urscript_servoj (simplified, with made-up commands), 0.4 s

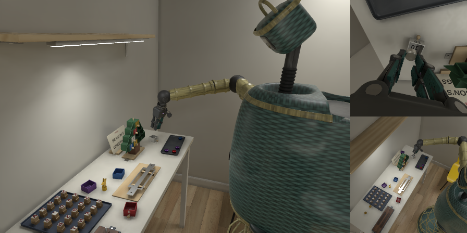R joints 101 68 70 102 -103 -68 54, 775 -486 110, 29 -9 -95, 29 96 0, 25. Torso joints 661. Base. Camera 106 847 722, 35 -87 -34, -92 -38 3
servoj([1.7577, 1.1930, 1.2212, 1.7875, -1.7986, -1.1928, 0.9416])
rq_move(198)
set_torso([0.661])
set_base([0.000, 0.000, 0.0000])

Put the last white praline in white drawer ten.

servoj([1.7463, 1.1629, 1.2131, 1.7661, -1.7983, -1.1597, 0.9147])
rq_move(202)
set_base([0.000, 0.000, 0.0003])
